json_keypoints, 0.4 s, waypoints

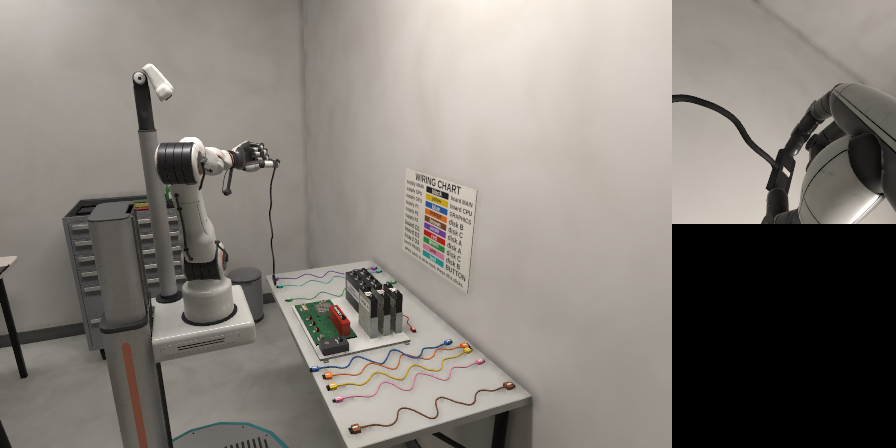R 382 367 569, 100 -5 -6, 5 100 0, 27, tips 23 34 157, 24 101 159, 9 64 89, -15 61 79, -31 59 72. Base. Camera 25 -1247 814, 33 90 -29, 94 -35 -1
{"arm": {"points": [262.7, 372.3, 575.7, 381.2, 343.1, 568.7, 383.4, 390.2, 568.5], "thumb": [22.8, 34.1, 156.7], "index": [23.7, 101.1, 158.6], "middle": [9.1, 64.2, 89.1], "ring": [-14.7, 60.7, 79.2], "little": [-31.3, 59.2, 72.1]}, "base": [0.0, 0.0, 0.000]}

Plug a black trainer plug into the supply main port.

{"arm": {"points": [262.7, 372.3, 575.8, 381.6, 350.5, 568.7, 383.1, 382.8, 568.6], "thumb": [24.7, 55.8, 149.3], "index": [26.9, 80.1, 150.5], "middle": [9.2, 64.2, 89.0], "ring": [-15.0, 61.2, 78.8], "little": [-30.6, 59.1, 72.1]}, "base": [0.1, 0.0, 0.000]}
